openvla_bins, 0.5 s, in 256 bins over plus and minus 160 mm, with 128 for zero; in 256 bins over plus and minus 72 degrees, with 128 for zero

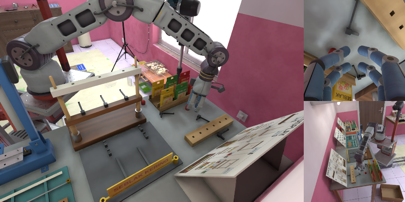R 189 24 758, -18 78 59, -26 54 -80, 13, tips 19 -15 146, 18 14 147, -18 14 147, -18 -15 146. Base. Camera 572, 1 -77 -64

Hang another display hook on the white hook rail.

157 144 138 131 159 142 26 128 128 128 128 128 128 128 128 128 128 128 128 128 128 128
